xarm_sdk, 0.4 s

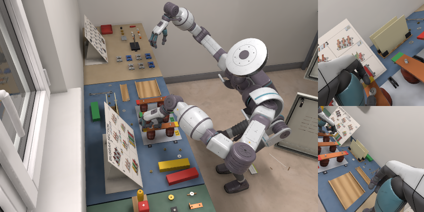R 599 -477 301, 0 0 -100, 91 42 0, 52, tips 21 22 153, 30 94 155, 6 94 154. L 781 136 93, 5 0 -100, -98 17 -5, 18, tips 24 -31 133, 25 -84 135, 9 -54 93. Base. Camera 988 1241 1262, -17 -73 -66, -98 21 2
right.set_servo_cartesian([599.1, -477.2, 301.1, 179.8, -0.2, 114.5])
right.set_gripper_position(371)
right.move_thumb(21.3, 21.9, 152.9)
right.move_index(30.2, 94.3, 154.5)
right.move_middle(5.9, 94.3, 154.4)
left.set_servo_cartesian([781.3, 136.2, 93.4, -177.1, 0.3, -100.0])
left.set_gripper_position(128)
left.move_thumb(24.0, -30.7, 133.4)
left.move_index(25.5, -83.6, 135.2)
left.move_middle(8.6, -54.3, 92.6)
base.move(0.0, 0.0, 0.0)

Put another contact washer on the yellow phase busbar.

right.set_servo_cartesian([598.9, -477.3, 301.2, 179.8, -0.2, 114.5])
right.set_gripper_position(372)
right.move_thumb(21.2, 22.0, 152.9)
right.move_index(30.1, 94.8, 154.5)
left.set_servo_cartesian([766.1, 155.7, 115.1, -177.0, 0.3, -100.1])
left.set_gripper_position(107)
left.move_thumb(24.5, -32.0, 132.6)
left.move_index(25.2, -81.1, 134.5)
left.move_middle(8.6, -54.8, 93.1)
